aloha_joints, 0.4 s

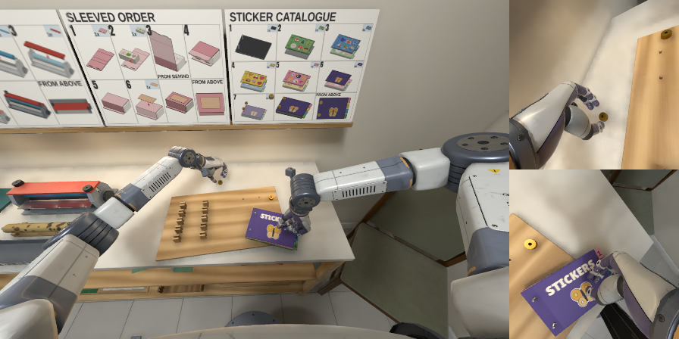R joints 91 40 -118 121 75 -68 166, 405 -118 49, -7 56 -82, 11 -82 -57, 12, tips 15 33 124, 23 60 125, 6 60 125, -10 40 66, -21 39 59. L joints 50 31 -53 75 65 -55 -17, 656 137 42, 3 -3 -100, -70 71 -4, 32, tips 15 -23 124, 23 -70 125, 6 -71 125, -10 -40 66, -22 -39 60. Torso joints 729. Base. Head -3 45. Camera 129 -3 622, 70 -3 -71, -4 -100 0
[0.880, 0.534, -0.927, 1.305, 1.135, -0.958, -0.291, 0.33, 0.015, -0.023, 0.124, 0.023, -0.070, 0.125, 0.006, -0.071, 0.125, -0.010, -0.040, 0.066, -0.022, -0.039, 0.060, 1.583, 0.701, -2.063, 2.105, 1.303, -1.194, 2.900, 0.12, 0.015, 0.033, 0.124, 0.023, 0.060, 0.125, 0.006, 0.060, 0.125, -0.010, 0.040, 0.066, -0.021, 0.039, 0.059, 0.729, 0.000, 0.000, 0.000, -0.044, 0.794]

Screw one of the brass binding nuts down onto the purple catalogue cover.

[0.851, 0.507, -0.933, 1.243, 1.133, -0.910, -0.336, 0.34, 0.015, -0.023, 0.124, 0.023, -0.070, 0.125, 0.006, -0.071, 0.125, -0.010, -0.040, 0.067, -0.021, -0.039, 0.060, 1.570, 0.703, -2.068, 2.094, 1.298, -1.179, 2.891, 0.24, 0.015, 0.033, 0.124, 0.025, 0.067, 0.127, 0.007, 0.074, 0.128, -0.010, 0.040, 0.066, -0.021, 0.039, 0.059, 0.728, 0.000, 0.000, 0.000, -0.044, 0.794]
